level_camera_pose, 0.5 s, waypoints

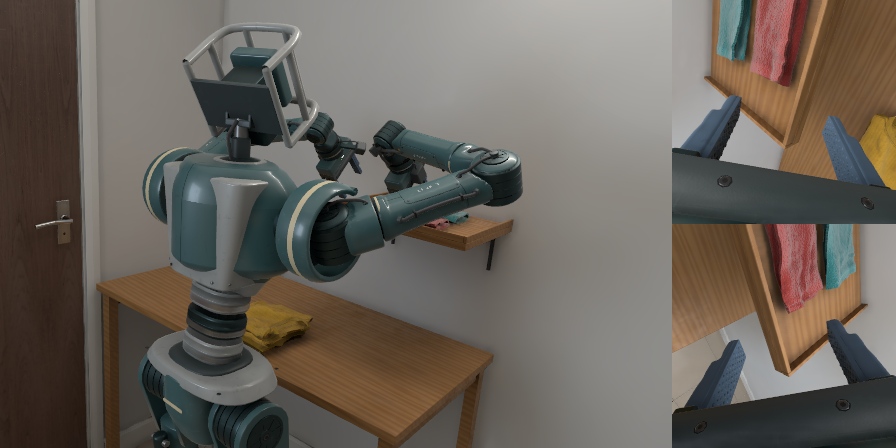R 220 251 1348, 43 70 56, 43 -71 56, 76. L 58 251 1480, 44 69 57, -43 72 -54, 76. Base. Camera 754, 2 24 97, 100 -8 0
R555563587543570556543429556076 L515563620544569557457572446076 B500500500

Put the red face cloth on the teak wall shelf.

R550564577543570556543429556110 L506564613543570557457572445110
